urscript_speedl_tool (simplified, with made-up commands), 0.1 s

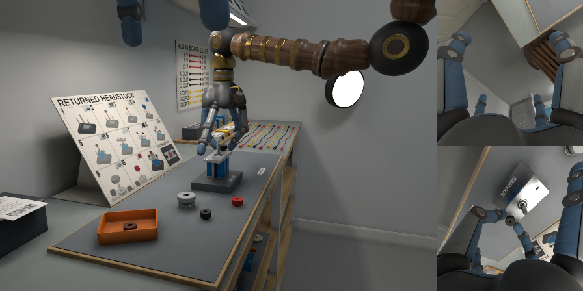R 14 199 871, 0 100 0, -91 0 42, 27, tips 0 -23 178, 138 0 165, 0 23 179, -136 0 165. L -112 -47 249, 0 100 0, 15 0 99, 195, tips 0 110 179, 110 0 179, 0 -110 179, -110 0 179. Base. Camera 322, 0 23 97, 100 0 0

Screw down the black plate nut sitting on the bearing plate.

right: speedl(in_tool([-0.002, 0.000, -0.004, 0.00, 0.00, -1.83]), a=5)
right: rq_move(220)
right: set_thumb([0.000, 0.000, 0.000])
right: set_index([0.018, 0.000, -0.015])
right: set_middle([0.000, 0.000, 0.000])
right: set_ring([-0.010, 0.000, -0.011])
left: speedl(in_tool([0.000, 0.000, 0.000, 0.00, 0.00, 0.00]), a=5)
left: rq_move(0)
left: set_thumb([0.000, 0.000, 0.000])
left: set_index([0.000, 0.000, 0.000])
left: set_middle([0.000, 0.000, 0.000])
left: set_ring([0.000, 0.000, 0.000])
set_base([0.000, 0.000, 0.00])
